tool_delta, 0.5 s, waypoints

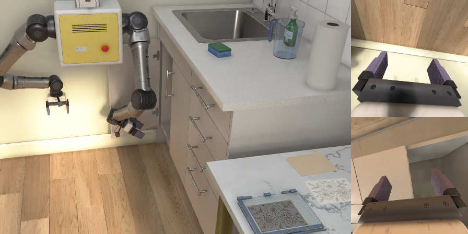R -150 1279 2105, 83 55 11, -13 0 99, 94. L -618 1193 2149, 0 100 0, -97 0 -23, 94. Base. Camera 1408, 2 49 87, 100 -4 0

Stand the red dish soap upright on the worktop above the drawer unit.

R427580620529494520500 L500500500
